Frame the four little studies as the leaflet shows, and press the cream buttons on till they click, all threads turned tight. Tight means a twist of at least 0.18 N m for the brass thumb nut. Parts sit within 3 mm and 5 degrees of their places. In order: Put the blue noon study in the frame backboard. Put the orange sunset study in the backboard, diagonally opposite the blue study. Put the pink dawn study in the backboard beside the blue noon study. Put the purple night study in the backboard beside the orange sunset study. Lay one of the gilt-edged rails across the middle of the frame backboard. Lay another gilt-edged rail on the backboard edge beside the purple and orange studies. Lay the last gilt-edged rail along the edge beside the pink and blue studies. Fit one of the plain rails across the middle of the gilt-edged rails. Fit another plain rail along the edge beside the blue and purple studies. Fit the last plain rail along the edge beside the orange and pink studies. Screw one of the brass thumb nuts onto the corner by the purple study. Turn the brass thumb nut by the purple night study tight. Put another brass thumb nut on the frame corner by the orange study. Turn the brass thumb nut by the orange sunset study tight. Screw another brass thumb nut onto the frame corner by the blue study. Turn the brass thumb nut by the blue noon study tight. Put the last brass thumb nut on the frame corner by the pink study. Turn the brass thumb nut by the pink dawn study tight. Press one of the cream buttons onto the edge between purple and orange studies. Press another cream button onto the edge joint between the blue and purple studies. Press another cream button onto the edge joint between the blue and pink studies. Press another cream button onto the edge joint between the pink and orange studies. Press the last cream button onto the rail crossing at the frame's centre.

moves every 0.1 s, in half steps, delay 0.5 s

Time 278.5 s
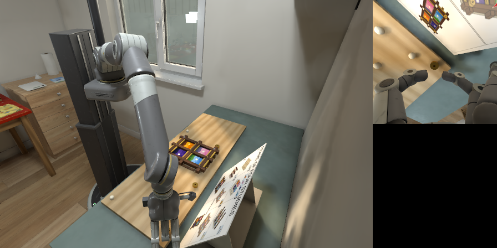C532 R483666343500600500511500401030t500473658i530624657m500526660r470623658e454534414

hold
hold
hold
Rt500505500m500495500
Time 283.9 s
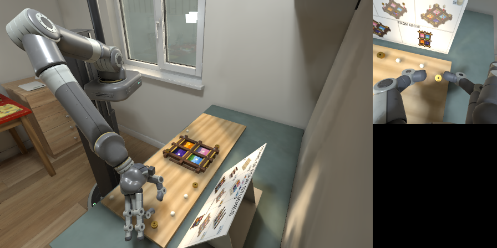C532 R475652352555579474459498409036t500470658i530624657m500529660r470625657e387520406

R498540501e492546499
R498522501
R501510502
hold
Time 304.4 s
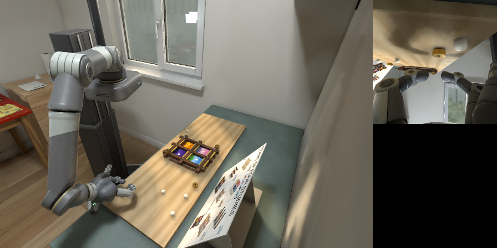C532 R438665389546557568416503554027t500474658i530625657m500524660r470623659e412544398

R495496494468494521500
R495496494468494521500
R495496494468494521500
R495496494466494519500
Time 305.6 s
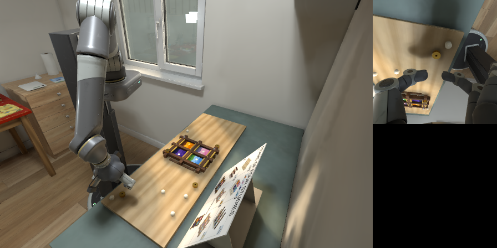C532 R434661385513596523410502544030t500472658i530625657m500525660r470623659e434508416

R500506500
R500504500
hold
hold
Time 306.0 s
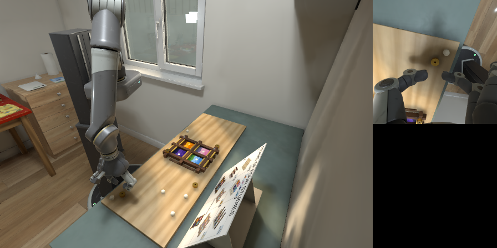C532 R433663383502600503408501540030t500472658i530625657m500525660r470623659e439504422

hold
R499504498
R496510495
R497524497
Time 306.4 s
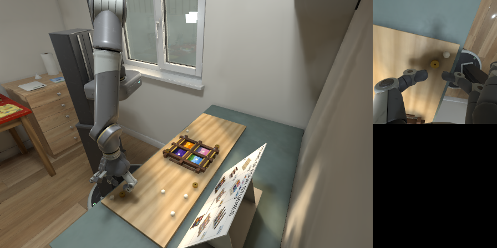C532 R433664383500600500408500539030t500472658i530625657m500525660r470623659e440504422

R500534497e491526478
R503540500e490530477
R500538500e491528478
R501526502e495520486
R500514500e495510491
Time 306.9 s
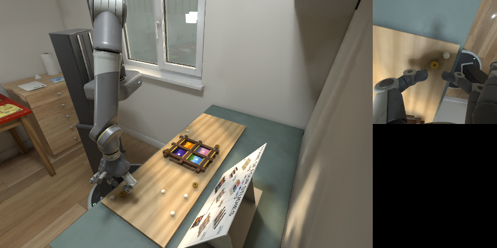C532 R432665383500600500408500539030t500472658i530625657m500525660r470623659e440505421

R498506501
hold
hold
hold
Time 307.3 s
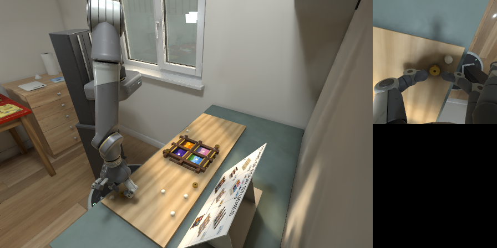C532 R432673382500600500408500539030t500472658i530625657m500525660r470623659e439512416

Rt500507500m500495500r500502498
hold
Rm500495500
Rt500504500m500495500
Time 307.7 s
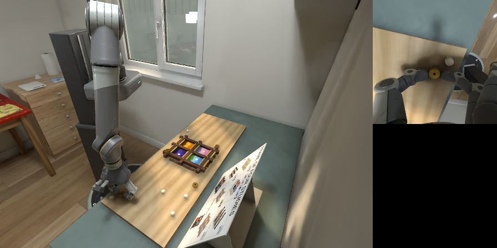C532 R432675382500600500408500539030t500472658i530625657m500525660r470623659e438513415

Rt500501498i500499501m500495497r500502498
Ri500496503m500495497r500500499
Rt500502498i500495505m500494497r500499500
Ri500495504
Ri500496503r500502498
hold
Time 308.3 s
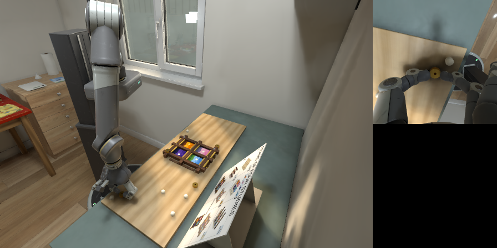C532 R432675382500600500408500539020t500478659i530625657m500521661r470622659e438513415

hold
hold
hold
hold
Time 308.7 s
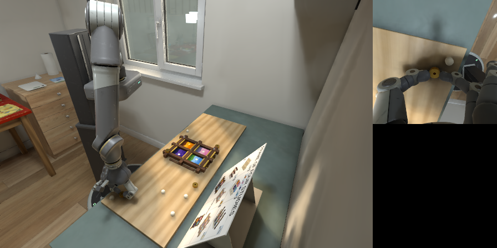C532 R432675382500600500408500539019t500477658i530618662m500519659r470616664e438513415

hold
hold
Ri500499501m500496499r500504497
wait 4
R500500500t500501499m500498499
R500498500t500500499m500499500
Rt500498500m500502500
Rt500497500m500503500r500499500
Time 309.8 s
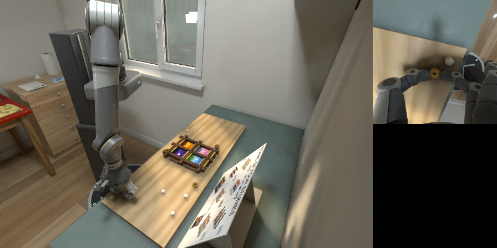C532 R432675382500600500408500539019t500477658i530617664m500519660r470620662e438513415

Ri500501499r500499500
Ri500504497r500503497
Ri500506495m500501500r500505496
Ri500506495r500505496
Rt500505500i500505496m500496500r500503497
Rr500502498
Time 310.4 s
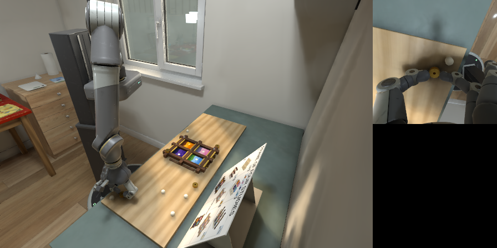C532 R432675382500600500408500539021t500476658i530616664m500521660r470619662e438513415

Rm500496500
Rt500499500m500500501
Rt500504498i500498502m500491496r500497503
Rt500510494i500494505m500482490r500494505
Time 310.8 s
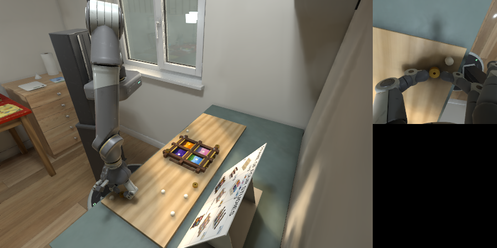C532 R432675382500600500408500539025t500475657i530622659m500522660r470623659e438513415

Rt500515491i500491508m500476485r500493506
Ri500492507r500492506
Rt500516491i500492506m500475485r500492506
Ri500492506r500492506
Rr500492505
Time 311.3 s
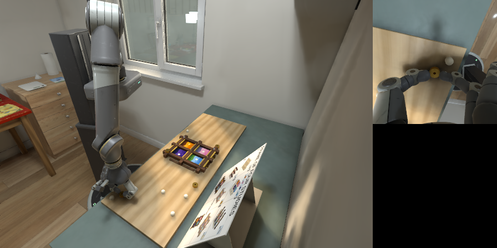C532 R432675382500600500408500539019t500478658i530625657m500519660r470624657e438513415

Rt500517490i500498501r500492505
Rr500492505
Rr500492505
R500496500i500497502r500492504
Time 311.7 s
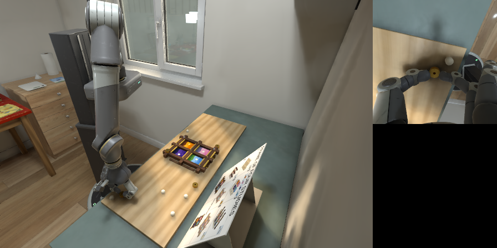C532 R432675382500600500408500539018t500478658i530614666m500519660r470615665e438512415

R500486500i500495503
R500464500r500496502
R500444500i500498501m500476486r500497501
R500436500i500498501r500497501
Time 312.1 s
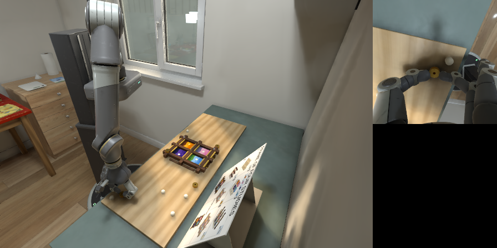C532 R432675382500600500408500539018t500478658i530608670m500519660r470605671e438512415

R504442505500494500500
R508460512501478502500
R513478521501460502500i500498501
R523492533500434500500
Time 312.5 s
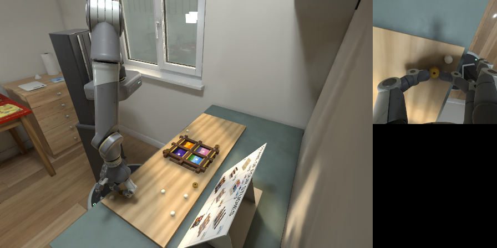C532 R432671382500600500408500539018t500478659i530604673m500519660r470597675e438509418

R531498544500414500500
R535500552500402500500
R538500555503398500500
R538500555503396500500i500498501
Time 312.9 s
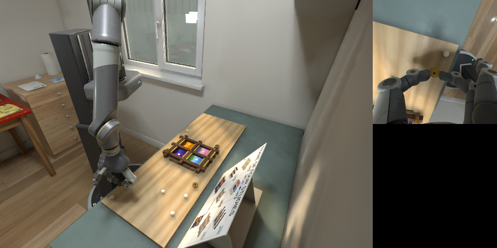C532 R433659384500600500405500532018t500478659i530602673m500519660r470594676e439500425

R538500555500396500500
R539500556500396500500
R539500556502396499500
R538500555502398499500
